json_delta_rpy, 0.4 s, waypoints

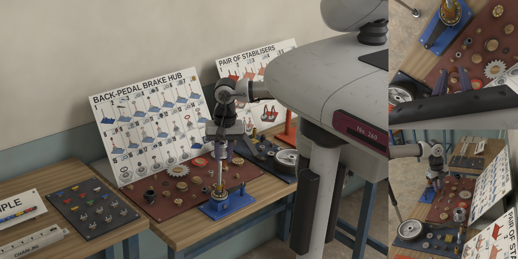R 699 -70 96, 1 0 -100, 50 87 0, 25. Camera -442 791 948, 74 -49 -47, -55 -84 1

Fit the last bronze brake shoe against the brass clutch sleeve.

{"arm": {"position": {"x": -51.1, "y": 50.0, "z": 70.1}, "rotation": {"roll": 0.2, "pitch": 0.7, "yaw": -29.6}, "grip": 0.18}}
